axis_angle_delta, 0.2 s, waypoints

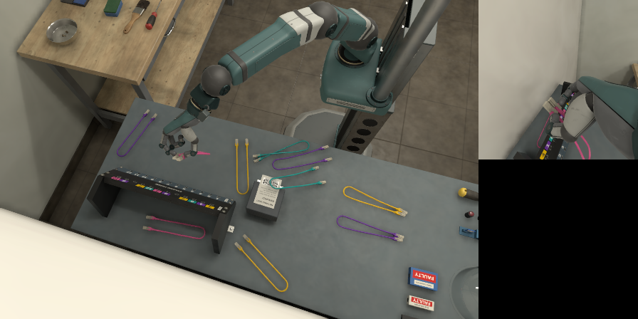R 477 662 1261, -21 65 -73, 98 14 -15, 11, tips 18 28 107, 18 65 107, 6 45 63. Base. Camera 181 935 2090, 15 -35 -93, -96 -29 -5

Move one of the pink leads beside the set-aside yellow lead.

position: 0.0 0.0 0.0; rotation: -0.61 -0.27 -0.74 0.1; gripper: 0.0; thumb: 0.0 0.5 -0.3; index: 0.1 -0.6 -0.3; middle: 0.0 0.0 0.0
base: -0.7 0.0 0.0
